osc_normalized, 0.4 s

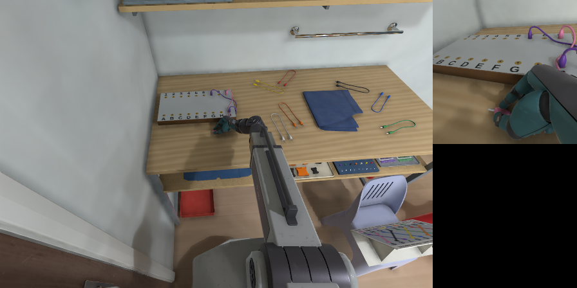R 677 114 843, -5 71 -70, 100 5 -2, 0, tips 16 40 122, 16 62 122, 7 34 80, -8 29 70, -16 31 60. Base. Head -5 53. Camera 27 165 1606, 60 -5 -80, -8 -100 0

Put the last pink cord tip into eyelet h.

[0.001, -0.002, 0.017, 0.000, 0.000, 0.000, 1.00, -0.001, -0.009, 0.002, -0.002, 0.007, 0.000, -0.001, -0.001, -0.014, 0.000, -0.002, -0.006, -0.003, -0.001, -0.009, 0.000, 0.000, 0.000, 0.000, 0.000]
